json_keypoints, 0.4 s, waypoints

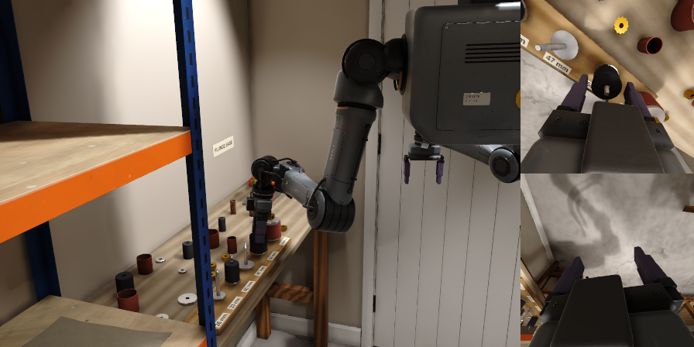R 535 8 180, 0 0 -100, 0 -100 0, 94. L 265 537 87, -4 14 -99, 97 25 0, 68. Base. Camera -1079 329 668, 95 14 -27, 13 -99 -4
{"right": {"points": [534.7, 7.6, 300.5, 534.8, 64.6, 180.5, 534.7, -49.4, 180.5]}, "left": {"points": [268.9, 520.6, 205.6, 307.2, 548.0, 86.8, 221.9, 526.2, 86.9]}, "base": [0.0, 0.0, 0.000]}

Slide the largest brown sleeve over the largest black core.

{"right": {"points": [534.6, 8.2, 300.5, 534.6, 65.2, 180.5, 534.6, -48.8, 180.5]}, "left": {"points": [292.9, 565.3, 224.1, 331.5, 594.3, 105.2, 244.1, 568.6, 105.4]}, "base": [0.1, -0.2, 0.000]}
